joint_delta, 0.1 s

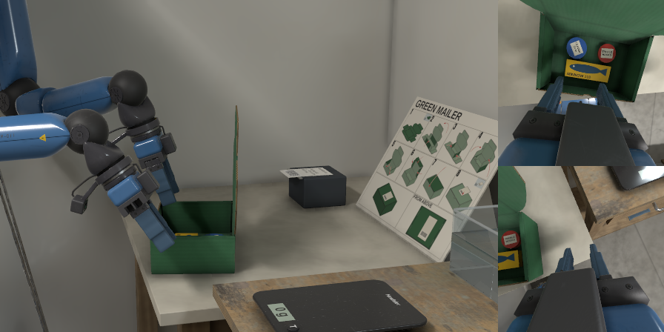R joints 10 -23 118 -3 -60 -6, 420 -285 959, 56 -15 -81, -8 -99 12, 34. L joints -40 1 104 -11 -88 33, 431 -25 968, 34 -4 -94, -11 -99 0, 66. Torso joints 830. Base. Camera 417 -1517 1379, 11 97 -23, 99 -12 0

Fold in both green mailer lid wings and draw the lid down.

R556525502629467324510 L572473556572534336478
